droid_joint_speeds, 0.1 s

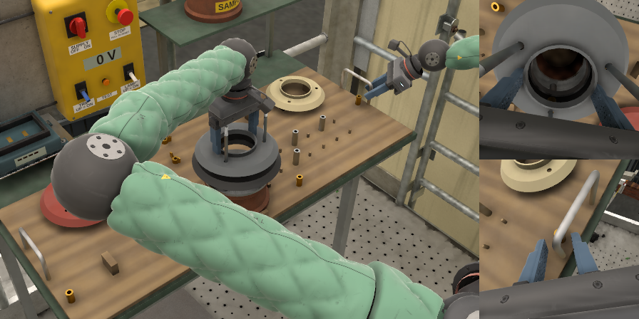R joints 108 75 -124 106 -76 26 -19, 799 -456 62, 57 46 -68, 63 -78 0, 34. L joints 114 35 -112 106 107 -77 65, 744 94 197, 0 0 -100, 0 100 0, 94. Torso joints 519. Base. Camera -57 746 1043, 58 -48 -66, -63 -78 1

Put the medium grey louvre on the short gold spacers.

[0.00, 0.00, 0.00, 0.00, 0.00, 0.01, 0.00, 0.69, -0.02, 0.00, 0.00, 0.00, -0.01, 0.00, 0.00, 0.00, -0.004, 0.000, 0.000, 0.00]
